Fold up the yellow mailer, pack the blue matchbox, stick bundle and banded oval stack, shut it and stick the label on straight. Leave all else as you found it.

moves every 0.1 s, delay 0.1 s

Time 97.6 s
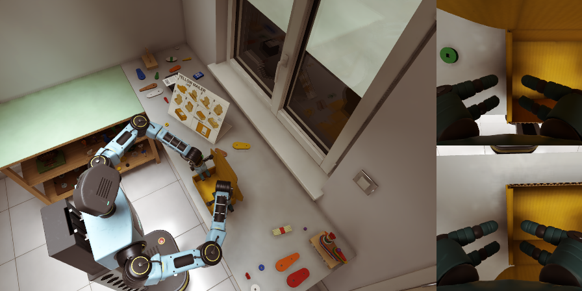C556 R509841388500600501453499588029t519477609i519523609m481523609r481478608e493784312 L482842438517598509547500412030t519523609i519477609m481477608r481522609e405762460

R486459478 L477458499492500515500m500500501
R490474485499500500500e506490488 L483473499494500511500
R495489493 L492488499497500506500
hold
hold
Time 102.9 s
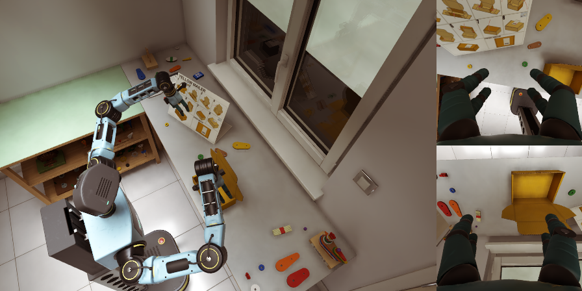C556 R504770381523596513453500588112t518434632i519566631m481567631r481434631e498741302 L454771496524596512564494423066t519541631i519459631m481459631r481541631e373744465

hold
hold
L500499498
hold
hold
L500499498
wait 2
B501501500
B503504500
B506510500
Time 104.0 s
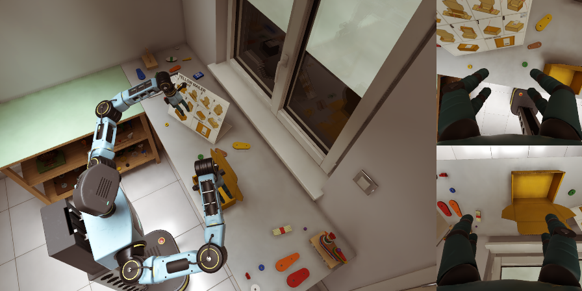C556 R504770381523596513453500588112t518434632i519566631m481567631r481434631e498741302 L454770496523596512564494423066t519541631i519459631m481459631r481541631e373744465

B510516500
B515522500
B518527501
B521532501
B525537501
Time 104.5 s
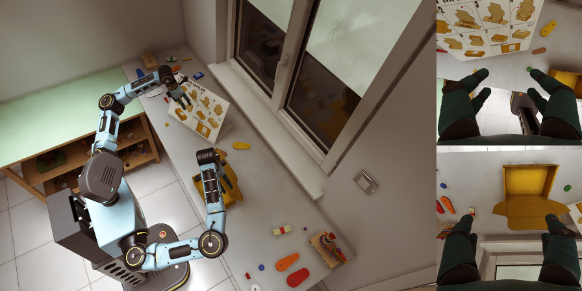C556 R506770395523596513453500588112t518434632i519566631m481567631r481434631e499741313 L455771509523596512564494423066t519541631i519459631m481459631r481541631e374744476

B528542500
L499500500 B531546500
B533550501
B535553501
B537556501
